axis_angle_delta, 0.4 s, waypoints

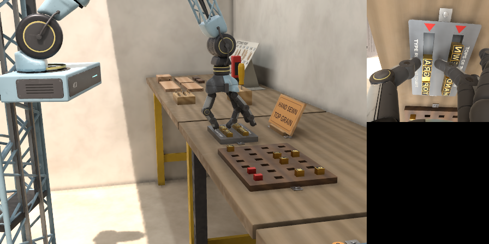R 612 215 28, 0 0 -100, 96 28 0, 26, tips 0 -26 176, 30 105 171, 0 23 178, -30 105 171. Camera 630 -1322 402, -10 97 -23, 99 9 -3

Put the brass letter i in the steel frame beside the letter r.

position: 0.8 -1.7 2.6; rotation: -0.20 0.74 -0.65 0.7; gripper: 2.7; thumb: 0.0 0.0 0.0; index: 0.0 1.8 -1.3; middle: 0.0 0.1 0.0; ring: 0.0 1.9 -1.3
